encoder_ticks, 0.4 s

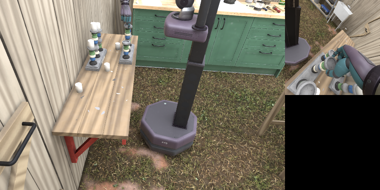R joints -1 51 -28 94 -135 -79 15, 447 -63 1054, 0 0 -100, -44 90 0, 34, tips 15 12 124, 15 78 125, 7 44 70, -10 40 62, -21 39 57. Torso joints 879. Base. Camera -2 1367 1625, 16 -75 -64, -97 -25 6
2041,2624,1731,3118,510,1153,2222,34,15,12,124,15,78,125,7,44,70,-10,40,62,-21,39,57,879,0,0,2048

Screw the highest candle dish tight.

2058,2531,1702,3344,876,1378,2453,19,16,29,123,17,60,122,7,44,65,-10,41,58,-21,39,54,879,0,0,2048
